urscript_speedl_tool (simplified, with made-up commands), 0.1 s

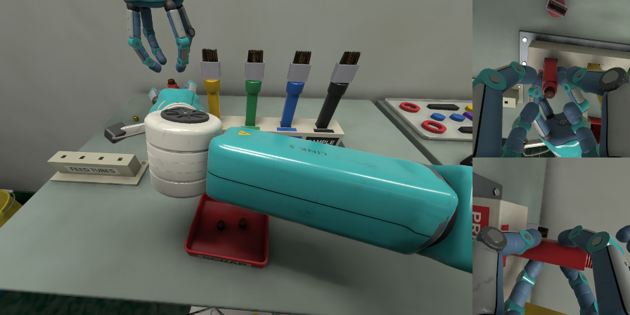R -118 175 316, -32 27 91, 58 -70 41, 30, tips 0 -22 121, 18 0 123, 0 22 121, -20 0 123. L -118 102 339, -1 100 0, 66 0 75, 41, tips 0 27 123, 27 0 123, 0 -27 123, -27 0 123. Base. Head 12 46. Camera 269, 0 72 69, 100 0 0

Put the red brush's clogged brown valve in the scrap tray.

right: speedl(in_tool([0.000, 0.000, 0.000, 0.00, 0.00, 0.00]), a=5)
right: rq_move(226)
right: set_thumb([0.000, 0.011, -0.010])
right: set_index([-0.010, 0.000, -0.010])
right: set_middle([0.000, -0.011, -0.010])
right: set_ring([0.010, 0.000, -0.010])
left: speedl(in_tool([-0.031, -0.029, 0.052, 0.02, -0.02, 0.29]), a=5)
left: rq_move(172)
left: set_thumb([0.000, 0.000, 0.000])
left: set_index([0.000, 0.000, 0.000])
left: set_middle([0.000, 0.000, 0.000])
left: set_ring([0.000, 0.000, 0.000])
set_base([0.000, 0.000, 0.00])
set_head([0.00, 0.00])
